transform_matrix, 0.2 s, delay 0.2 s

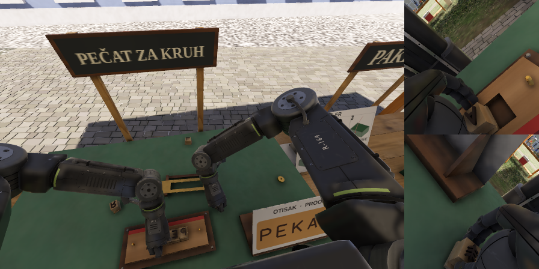R 318 -110 27, 0 0 -100, -97 -25 0, 23, tips 13 21 104, 20 56 105, 6 56 105, -8 34 50, -18 33 45. L 237 106 50, 0 0 -100, 100 1 0, 40, tips 13 -13 104, 20 -66 105, 5 -65 105, -9 -34 52, -19 -34 46. Base. Camera 133 -15 611, 68 -13 -73, -19 -98 0
right matrix: 0.254 -0.967 -0.003 0.318 -0.967 -0.254 0.000 -0.110 0.000 0.003 -1.000 0.027; gripper: 0.023; thumb: 0.013 0.021 0.104; index: 0.020 0.056 0.105; middle: 0.006 0.056 0.105; ring: -0.008 0.034 0.050; little: -0.018 0.033 0.045
left matrix: -0.007 1.000 -0.002 0.237 1.000 0.007 -0.001 0.106 -0.001 -0.002 -1.000 0.050; gripper: 0.040; thumb: 0.013 -0.013 0.104; index: 0.020 -0.066 0.105; middle: 0.005 -0.065 0.105; ring: -0.009 -0.034 0.052; little: -0.019 -0.034 0.046
base: 0.000 0.000 0.000

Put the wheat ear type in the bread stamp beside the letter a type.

right matrix: 0.254 -0.967 -0.002 0.318 -0.967 -0.254 0.000 -0.110 0.000 0.002 -1.000 0.027; gripper: 0.008; thumb: 0.014 0.038 0.099; index: 0.019 0.048 0.103; middle: 0.005 0.047 0.102; ring: -0.008 0.034 0.049; little: -0.018 0.033 0.043
left matrix: -0.029 1.000 -0.003 0.238 1.000 0.029 -0.002 0.108 -0.001 -0.003 -1.000 0.071; index: 0.020 -0.065 0.105; ring: -0.009 -0.033 0.055; little: -0.018 -0.033 0.049
